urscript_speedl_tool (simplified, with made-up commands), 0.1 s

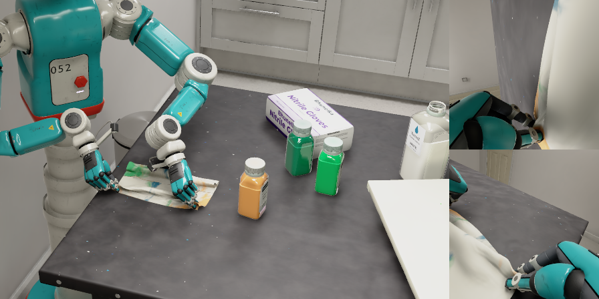R -203 879 1198, 62 79 -2, -3 0 -100, 0, tips 11 27 83, 10 37 84, 4 29 45, -6 27 40, -14 26 36. L -33 877 1145, 61 79 -7, 12 0 99, 0, tips 10 -26 83, 13 -35 83, 5 -29 45, -7 -27 40, -14 -26 36. Camera 888, 2 54 84, 100 -3 0

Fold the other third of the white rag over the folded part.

right: speedl(in_tool([0.002, 0.057, -0.023, 0.00, 0.00, 0.00]), a=5)
right: rq_move(255)
right: set_thumb([0.000, 0.000, 0.000])
right: set_index([0.000, 0.000, 0.000])
right: set_middle([0.000, 0.000, 0.000])
right: set_ring([0.000, 0.000, 0.000])
right: set_little([0.000, 0.000, 0.000])
left: speedl(in_tool([-0.001, -0.054, -0.016, 0.00, 0.00, 0.00]), a=5)
left: rq_move(254)
left: set_thumb([0.000, 0.000, 0.000])
left: set_index([0.000, 0.000, 0.000])
left: set_middle([0.000, 0.000, 0.000])
left: set_ring([0.000, 0.000, 0.000])
left: set_little([0.000, 0.000, 0.000])
